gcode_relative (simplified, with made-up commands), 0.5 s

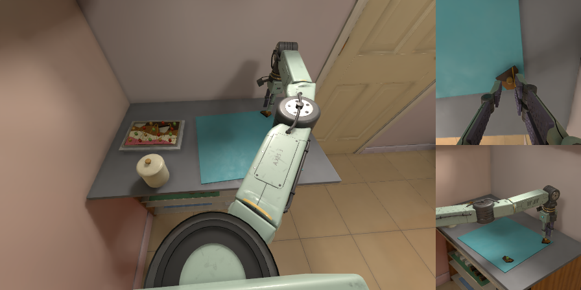R 862 -306 61, 0 0 -100, 100 -6 0, 23. Base. Camera 232 -5 541, 63 -4 -77, -7 -100 0

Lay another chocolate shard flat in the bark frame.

G91 G1 X0.6 Y0.3 Z-5.0
